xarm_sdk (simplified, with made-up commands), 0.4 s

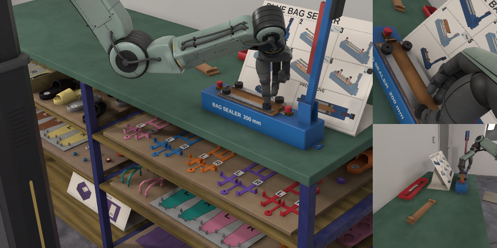R 469 -364 110, 0 0 -100, 86 50 0, 27, tips 20 33 148, 31 78 150, 8 80 149, -14 48 79. Base. Camera -673 -1318 795, 59 66 -46, 73 -68 -5
arm.set_servo_cartesian([469.2, -364.0, 110.3, 179.8, 0.0, 120.2])
arm.set_gripper_position(199)
arm.move_thumb(19.9, 32.9, 148.1)
arm.move_index(30.7, 78.1, 149.7)
arm.move_middle(8.2, 79.6, 149.4)
arm.move_ring(-13.7, 48.4, 79.5)
base.move(0.0, 0.0, 0.0)

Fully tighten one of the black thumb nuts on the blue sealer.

arm.set_servo_cartesian([461.2, -366.9, 107.2, 180.1, -0.3, 131.2])
arm.set_gripper_position(211)
arm.move_thumb(19.9, 31.9, 148.1)
arm.move_index(30.7, 79.7, 150.2)
arm.move_middle(8.2, 79.8, 149.9)
arm.move_ring(-13.7, 48.4, 80.3)
